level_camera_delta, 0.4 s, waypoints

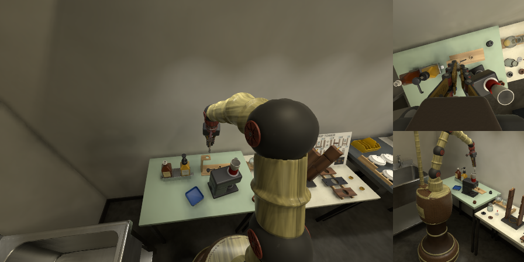R 88 645 591, 5 98 21, 99 -3 -10, 8. Base. Camera 1745, 0 68 74, 100 0 0

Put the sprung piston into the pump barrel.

R405456484499485501493 B500500500
